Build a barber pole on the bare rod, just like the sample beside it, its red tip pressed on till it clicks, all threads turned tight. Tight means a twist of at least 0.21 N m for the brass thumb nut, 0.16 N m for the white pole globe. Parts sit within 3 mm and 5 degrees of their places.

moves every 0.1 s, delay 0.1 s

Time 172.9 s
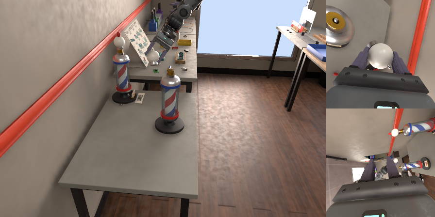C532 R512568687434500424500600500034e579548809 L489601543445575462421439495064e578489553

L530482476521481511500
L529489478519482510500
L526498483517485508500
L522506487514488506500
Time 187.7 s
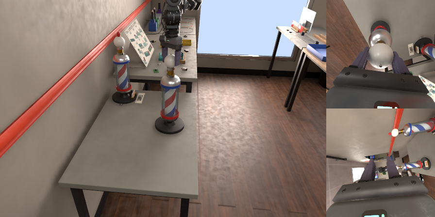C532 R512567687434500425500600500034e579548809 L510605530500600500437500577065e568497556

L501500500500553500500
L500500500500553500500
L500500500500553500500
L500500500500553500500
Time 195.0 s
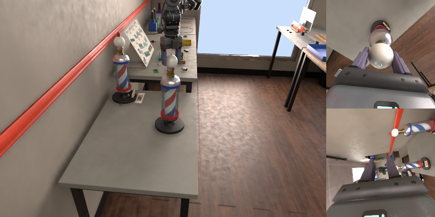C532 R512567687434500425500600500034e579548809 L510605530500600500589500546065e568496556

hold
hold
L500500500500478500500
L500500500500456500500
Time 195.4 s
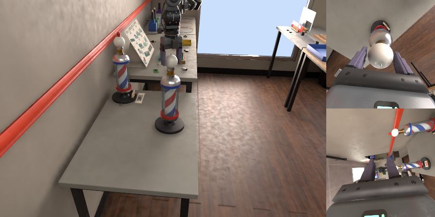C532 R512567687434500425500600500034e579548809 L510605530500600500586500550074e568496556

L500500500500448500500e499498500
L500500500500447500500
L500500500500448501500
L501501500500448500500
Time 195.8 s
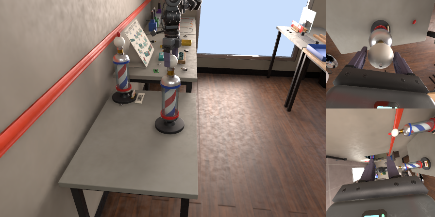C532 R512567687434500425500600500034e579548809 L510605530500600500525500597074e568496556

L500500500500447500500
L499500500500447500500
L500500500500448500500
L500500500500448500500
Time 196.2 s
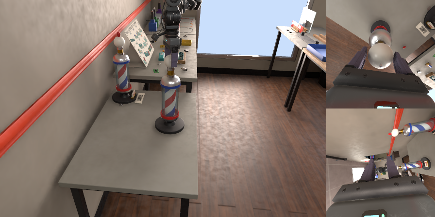C532 R512567687434500425500600500034e579548809 L510605530500600500448500585074e568497556

L500500500500448500500
L500500500500448500500
L500500500500448500500
L500500500500448500500
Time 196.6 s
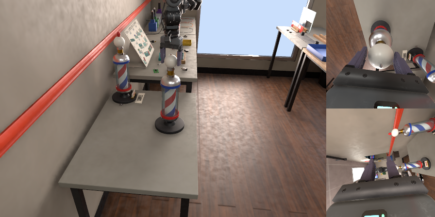C532 R512567687434500425500600500034e579548809 L510605530500600500402500522074e569497556

L500500500500448500500
L500500500500448500500
L500500500500447500500
L500500500500447500500
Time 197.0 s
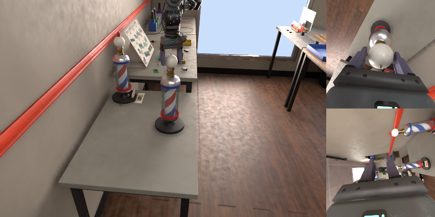C532 R512567687434500425500600500034e579548809 L510605530500600500416500445074e569498556

L500500500500447500500
L500500500500448499500
L500500500500448500500
L500500500500448500500
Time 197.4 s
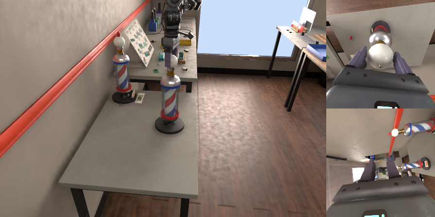C532 R512567687434500425500600500034e579548809 L510605530500600500482500402074e569500556

L501500500500448500500e499499500
L500500501500448500500
L499499500500447500500
L500500500500448500487
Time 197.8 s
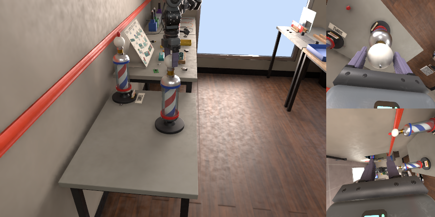C532 R512567687434500425500600500034e579547809 L510605530500600500558500419074e569500556

L500500500500448500500
L500500500500455500500
L500500500500492500500
L500500500500532500500
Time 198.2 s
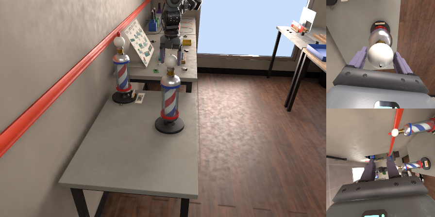C532 R512567687434500425500600500034e579547809 L510605530500600500596500472067e569501556

L500500500500549500500
L501500500500552500500
L501500500500553500500
L501500500500553500500
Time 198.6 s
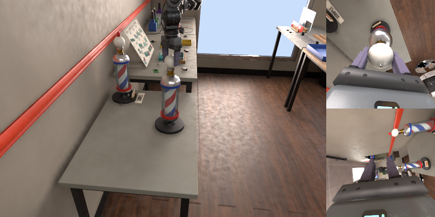C532 R512567687434500425500600500034e579547809 L510605530500600500553500415065e569500556

L501500500500552500500
L501500500500552500500
L501500500500553499500
L501500500500552499500
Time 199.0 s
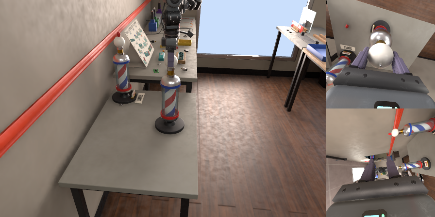C532 R512567687434500425500600500034e579547809 L510605530500600500476499403065e569499556

L501500500500552500500
L501500500500553500500
L501500499500553499500
L501500499500552499500
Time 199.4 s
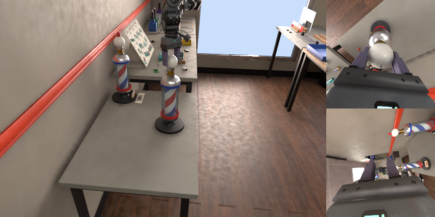C532 R512567687434500425500600500034e579547809 L510605530499600500413499450065e569498556

L501500499500552500500
L501500499500552500500
L500500499500552499500
L500500499500553500500
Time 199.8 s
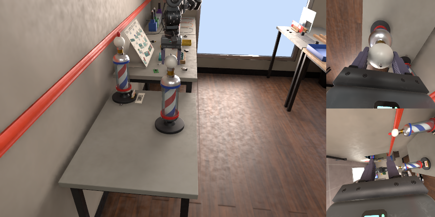C532 R512567687434500425500600500034e579547809 L510605530500600500404499528065e568498556

L500500499499553500500
L500500499499552500500
L500500499500552500500
L500500499500552500500
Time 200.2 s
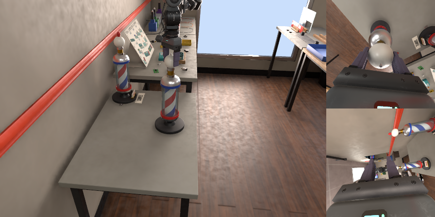C532 R512567687434500425500600500034e579547809 L510605530500600500454499589065e568497556

L500500500499552500500
L500500500500553500500
L500500500500553500500
L500500500500552500510
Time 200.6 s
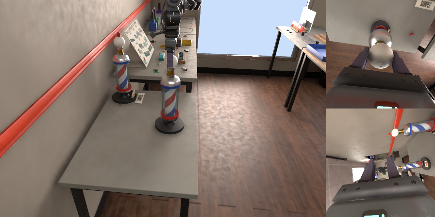C532 R512567687434500425500600500034e579547809 L510605530500600500532500595065e568496556

L500500500500552500500
L500500500500549500500
L500500500500530500500
L500500500500510500500
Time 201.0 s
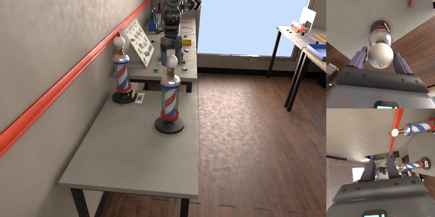C532 R512567687434500425500600500034e579547809 L510605530500600500587500549075e567496556

hold
L500500500
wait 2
L500500500500478500500
L500500500500457500500
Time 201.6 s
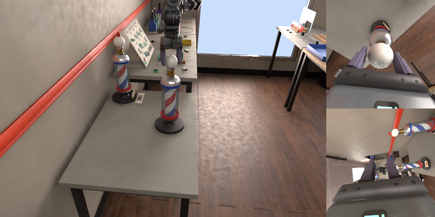C532 R512567687434500425500600500034e579547809 L510605530500600500587500550075e567496556

L500500500500450500500
L500500500500449500500
L500500500500449500500e501498500
L500500500500449500500
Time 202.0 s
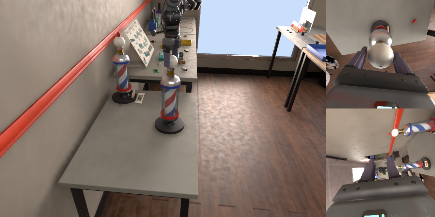C532 R512567687434500425500600500034e579548809 L511605530500600500528500596075e568496556

L500500500500450500500
L500500500500450500500
L500500500500449500500
L500500500500449500500
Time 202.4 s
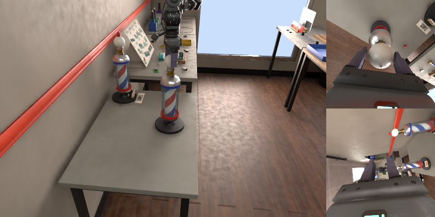C532 R512567687434500425500600500034e579548809 L510605530500600500452499588075e568497556

L500500500500449500500
L500500500500449500500
L500500500500450500500
L500500500500450499500
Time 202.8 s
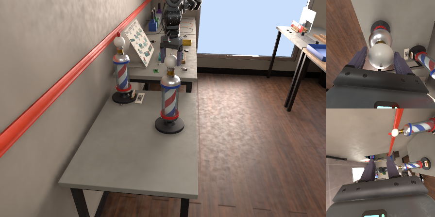C532 R512567687434500425500600500034e579548809 L510605530499600500404499529075e569497556

L500500500500449500500
L500500500500449500500
L501500500500449500500
L500500500500449500500
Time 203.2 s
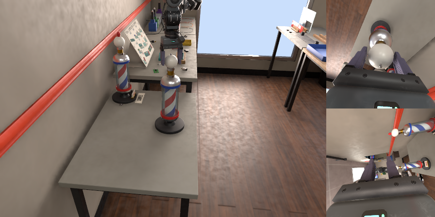C532 R512568687434500425500600500034e579548809 L510605530500600500412500453075e569498556

L500500500500449500500
L499500500500449500500e498500500
L500500500500450500500
L500499500500450500500
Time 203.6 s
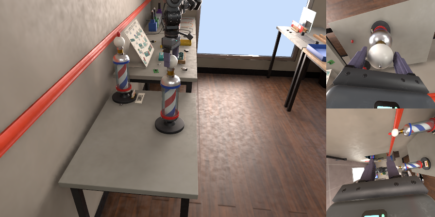C532 R512568687434500425500600500034e579548809 L510605530500600500470500405075e569499556

L501500500500449500500
L499501500500449500500
L500501500500449500500
L500500501500449500500
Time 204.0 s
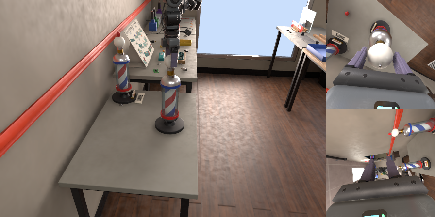C532 R512567687434500425500600500034e579548809 L510605530500600500546500411075e569500556

L501500500500449500500
L500500500500453500500
L500500500500471500500
hold
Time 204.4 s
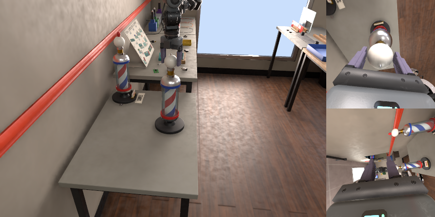C532 R512567687434500425500600500034e579548809 L510605530500600500593500463075e570501556

L500500500500499500500
L500499500500500500497
hold
hold
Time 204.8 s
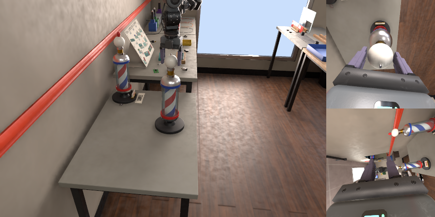C532 R512567687434500425500600500034e579548809 L510605530500600500594500466075e570501556

hold
L500500500500500500497
hold
L500500500500500500497
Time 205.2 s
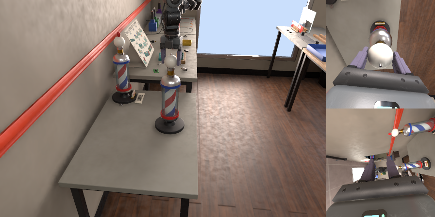C532 R512567687434500425500600500034e579548809 L511605530500600500594500466069e570501556

hold
L500500500500500500497
hold
L500500500500504500500
L500500500500522500500
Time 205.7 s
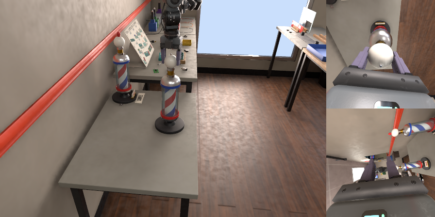C532 R512567687434500425500600500034e579548809 L510605530500600500594500466065e570501556

L500500500500541500500
L500500499500549500500
L500500500501550500500
L500500500500551500500
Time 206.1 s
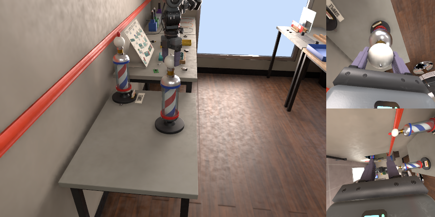C532 R512567687434500425500600500034e579548809 L510605530500600500557500418065e569500556

L500500500500551500500
L500500500500551500500
L500500500500551500500
L500500500500550500500
